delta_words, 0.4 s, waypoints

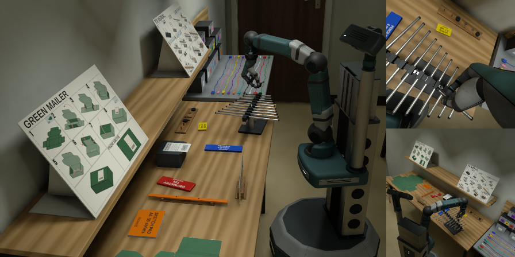R 269 813 2051, 52 80 -30, -69 60 40, 0, tips 15 38 124, 16 56 125, 7 45 62. Base. Camera 1025, -3 45 89, 100 7 0

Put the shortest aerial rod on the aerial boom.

R right 0t501508498i501493498m500500500 B500500400
